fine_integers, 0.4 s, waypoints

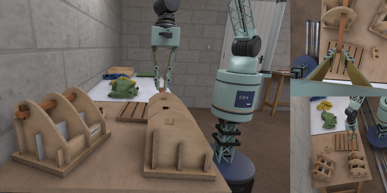R 487 -626 175, 13 -1 -99, -6 -100 0, 19. Camera 1235 -729 338, -96 4 -28, 3 100 4
48698,-62608,17486,31308,-964,2034,1932

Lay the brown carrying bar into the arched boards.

55989,-63079,17465,31249,-965,2239,0
